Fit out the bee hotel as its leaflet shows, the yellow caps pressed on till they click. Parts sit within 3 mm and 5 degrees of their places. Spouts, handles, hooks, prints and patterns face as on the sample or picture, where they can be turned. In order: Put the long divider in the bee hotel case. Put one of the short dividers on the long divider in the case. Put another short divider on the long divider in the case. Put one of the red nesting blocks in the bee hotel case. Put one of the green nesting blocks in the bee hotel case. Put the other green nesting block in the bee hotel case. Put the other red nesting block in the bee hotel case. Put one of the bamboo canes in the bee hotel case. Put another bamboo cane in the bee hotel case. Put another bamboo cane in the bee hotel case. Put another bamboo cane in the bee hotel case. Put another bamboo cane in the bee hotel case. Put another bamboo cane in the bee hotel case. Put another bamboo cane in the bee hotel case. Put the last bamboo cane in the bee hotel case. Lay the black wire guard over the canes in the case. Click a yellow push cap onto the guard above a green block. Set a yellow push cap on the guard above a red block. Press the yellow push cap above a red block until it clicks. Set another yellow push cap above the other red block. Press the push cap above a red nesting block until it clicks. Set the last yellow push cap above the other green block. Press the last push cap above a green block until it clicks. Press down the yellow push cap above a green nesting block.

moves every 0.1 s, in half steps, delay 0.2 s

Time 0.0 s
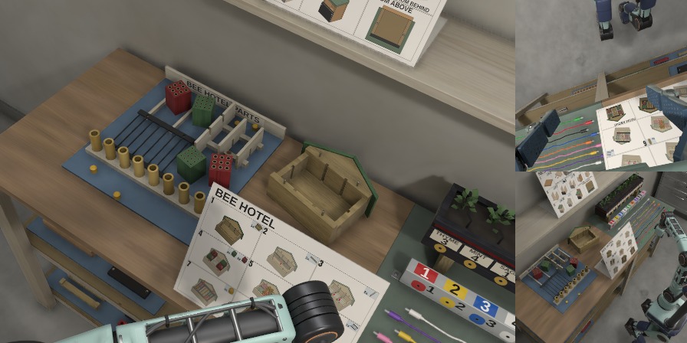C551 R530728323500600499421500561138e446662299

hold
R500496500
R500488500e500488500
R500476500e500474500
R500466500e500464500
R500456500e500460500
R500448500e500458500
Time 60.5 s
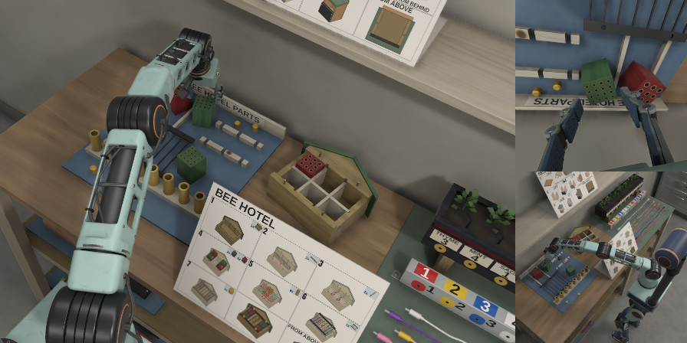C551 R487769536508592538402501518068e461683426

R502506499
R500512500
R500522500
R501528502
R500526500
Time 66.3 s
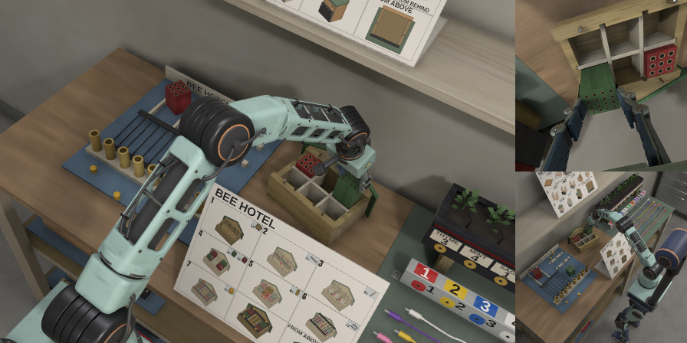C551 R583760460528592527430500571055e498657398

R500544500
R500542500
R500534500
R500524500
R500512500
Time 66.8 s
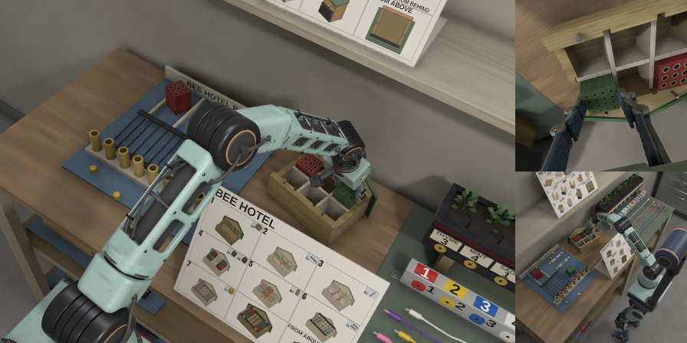C551 R583772460528592527430500571055e501662400

R500504500
hold
hold
R500500500500500500510
R500500500500500500508
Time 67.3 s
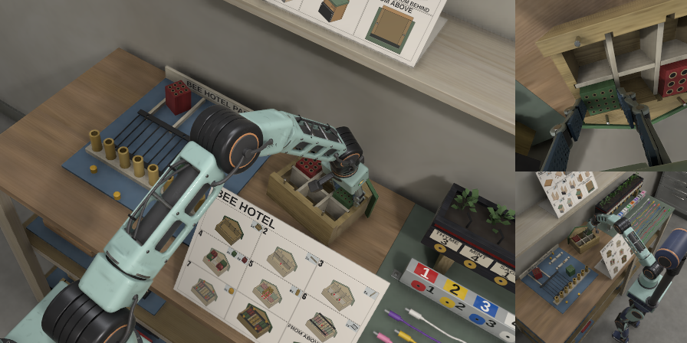C551 R583774460528592527430500571055e501663400

hold
hold
R499492498
R499478498
R484464505498500501500
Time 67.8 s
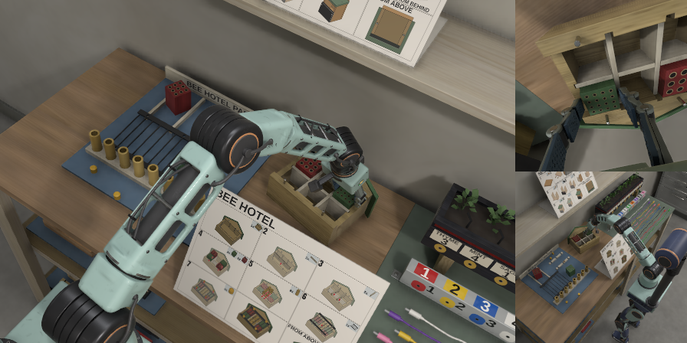C551 R583774460528592527430500571064e501663400

R458456512496500505500
R429462519493500507504e446470515
R408472523491500508500e436472519
R396484526491500508500e436476519
R396492526491500508500e438482518
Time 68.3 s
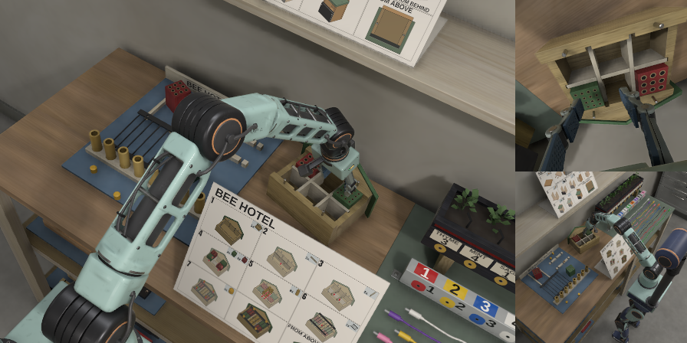C551 R569764464524594523430500571067e490655402

R394496527491500508500
R392500528491498508500
R394500527492498510500
R394500527490500511500
R397500528491500508500
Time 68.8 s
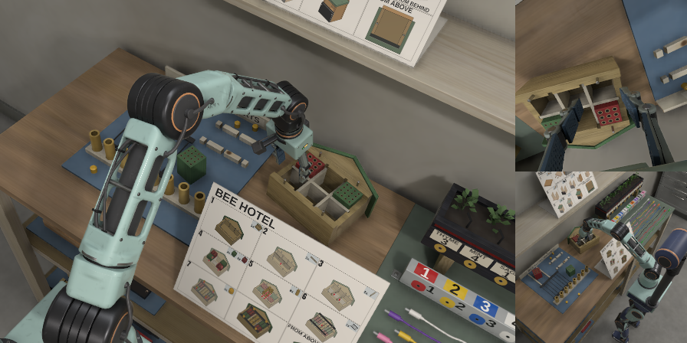C551 R540763471516597516429500571067e474651406

R394500527491500508500
R394500527492500510500
R394502527492498510500
R394504527491498508500
R392506528491500508500
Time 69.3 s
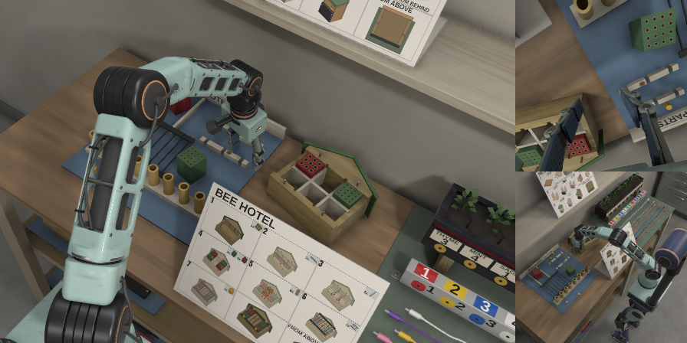C551 R511763479509599508429500571067e462651409

R394510527492500510500e458520520
R400514526492500510500
R420520520493500507500
R453528511496500505500
R483524504
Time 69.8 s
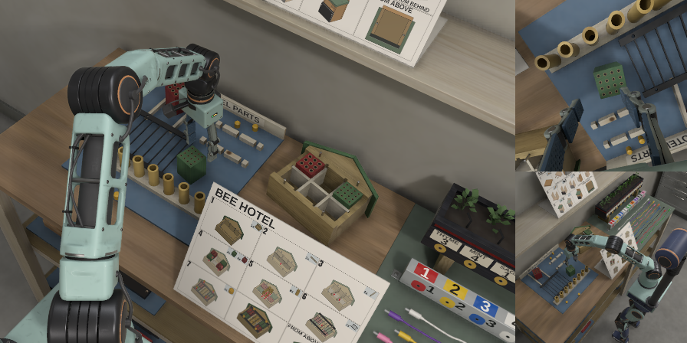C551 R484766486502600500429501570068e451656414

R497510502
hold
hold
hold
R500506500
R500512500498498501500
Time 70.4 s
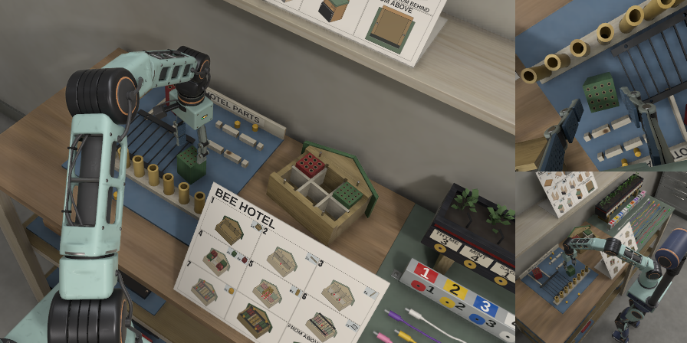C551 R482769486501600500429501570067e451658415

R501522502
R501528502
R500524500
R500516500
R500508500
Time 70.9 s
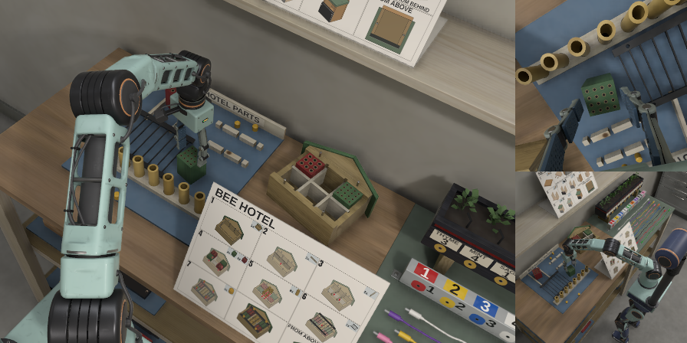C551 R482774487500600499428501570068e451661417

hold
hold
R500500500501500502478
hold
R502500499500500500500
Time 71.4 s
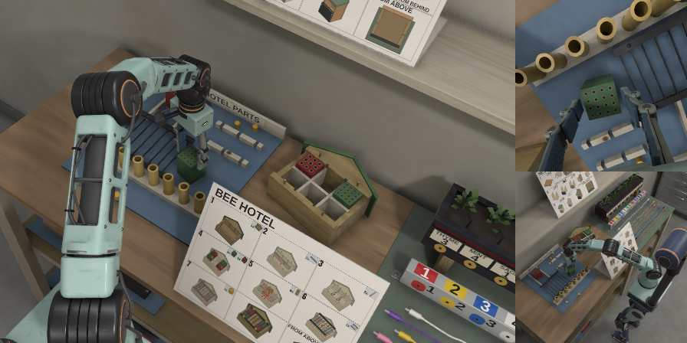C551 R482776487500600499428500570066e452662417

hold
hold
R500500500
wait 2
R500486500
R500466500
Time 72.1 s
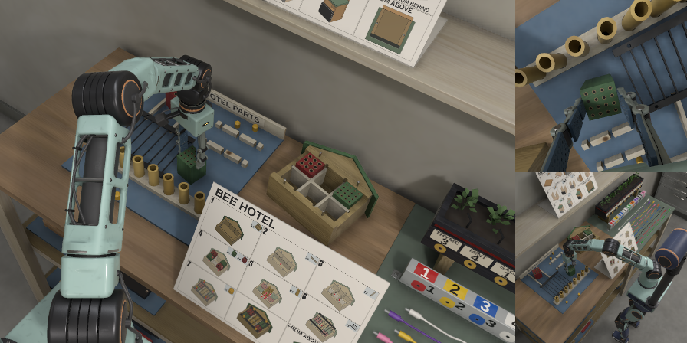C551 R482776487500600499428500570055e452662417

R506438501
R517418504
R533410507
R550420511
R572442516
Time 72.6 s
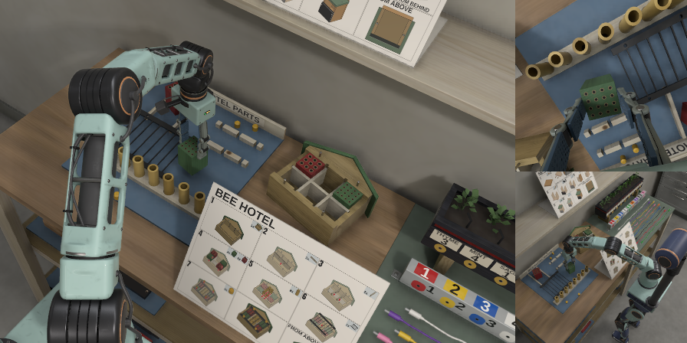C551 R484761487500600499428500570055e453655413

R588466520
R601484517
R600498508500502500500
R601500495
R601500483
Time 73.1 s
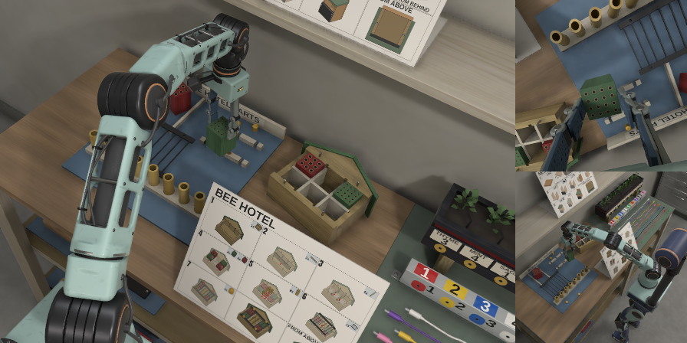C551 R507750491499600499429501570055e468663416

R598500471
R597500462
R591500456
R588500451e538504485
R577502453
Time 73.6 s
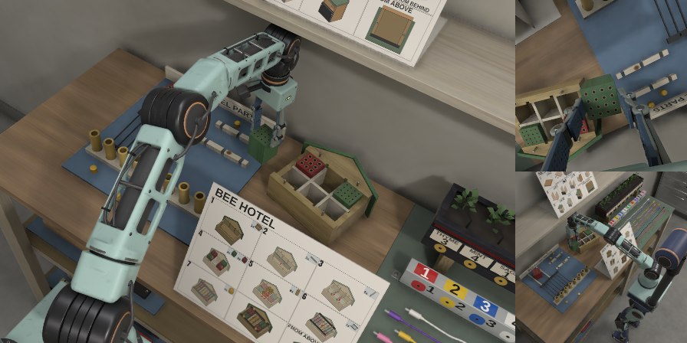C551 R533750484499600499429500570055e484668414

R564504459
R541512474
R517518489
R502514499
hold
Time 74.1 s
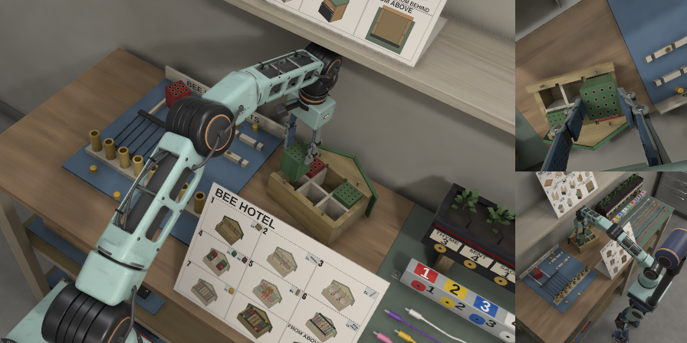C551 R550752474499600499429500571055e491669411

hold
R500504500502502499500
R500510500
R500514500
R498516501
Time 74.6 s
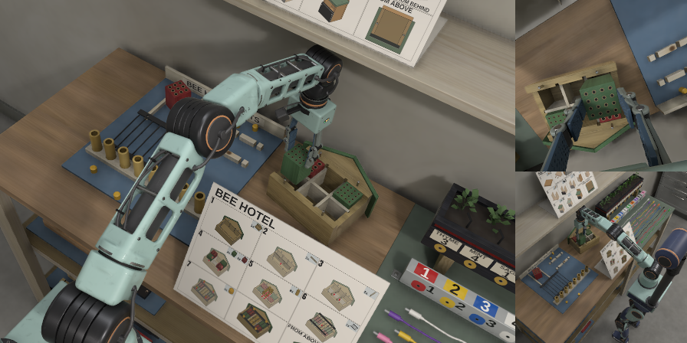C551 R550754474500600499430500571055e490669411

R500520500
R500520500
R499522498
R499524498
R498530501
